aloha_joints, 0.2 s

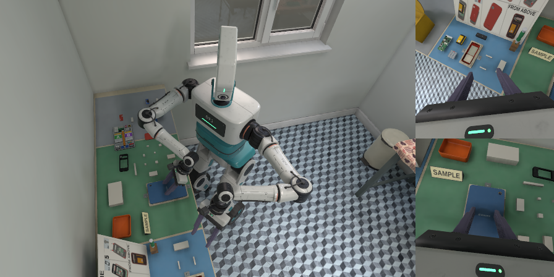R joints 90 1 -106 101 -117 96 132, 446 -7 865, 45 -27 -85, -50 -86 0, 56. L joints 104 70 -100 115 -108 72 53, 530 337 982, 50 4 -86, 7 -100 0, 70. Torso joints 347. Base. Camera 824 588 2122, -48 -42 -77, -70 71 5
[1.818, 1.214, -1.746, 2.005, -1.882, 1.250, 0.918, 0.55, 1.572, 0.015, -1.848, 1.757, -2.035, 1.670, 2.312, 0.44, 0.347, 0.000, 0.000, 0.000]

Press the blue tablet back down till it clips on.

[1.818, 1.214, -1.746, 2.004, -1.882, 1.250, 0.918, 0.55, 1.563, 0.016, -1.856, 1.753, -2.044, 1.663, 2.313, 0.44, 0.347, 0.000, 0.000, 0.000]
